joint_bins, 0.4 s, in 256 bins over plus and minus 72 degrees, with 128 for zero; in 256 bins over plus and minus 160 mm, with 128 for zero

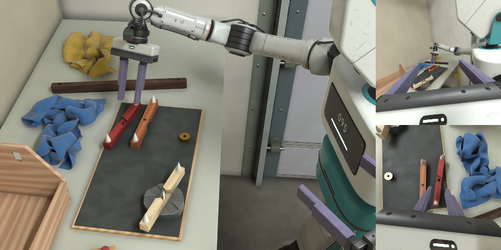R joints 75 43 -41 51 -101 99 -60, 615 -379 85, 20 38 -90, 89 -46 0, 41. L joints 27 38 55 141 -49 93 8, 244 205 346, 39 -92 -7, -92 -39 1, 128. Torso joints 345. Base. Camera 540 700 940, -7 -74 -67, -100 9 0

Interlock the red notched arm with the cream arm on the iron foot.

126 128 128 129 128 126 128 82 128 128 128 128 128 128 128 255 128 128 128 128
